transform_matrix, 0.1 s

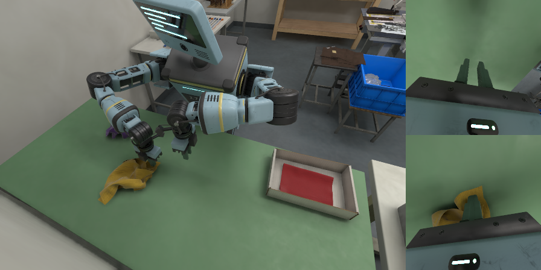R 500 -107 14, 1 -1 -100, 5 100 -1, 0. L 474 76 143, 0 1 -100, -100 -7 0, 20. Base. Camera 860 346 751, -61 -30 -73, -40 92 -5
right matrix: -0.998 0.054 0.014 0.500 0.054 0.999 -0.008 -0.107 -0.014 -0.007 -1.000 0.014; gripper: 0.000
left matrix: 0.073 -0.997 -0.001 0.474 -0.997 -0.073 0.006 0.076 -0.006 0.000 -1.000 0.143; gripper: 0.020
base: 0.000 0.000 0.000

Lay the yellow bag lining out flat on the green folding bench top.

right matrix: -0.999 0.053 0.004 0.499 0.053 0.999 -0.011 -0.107 -0.005 -0.011 -1.000 0.010
left matrix: 0.073 -0.997 -0.001 0.474 -0.997 -0.073 0.007 0.076 -0.007 0.001 -1.000 0.143
base: -0.001 0.000 0.000
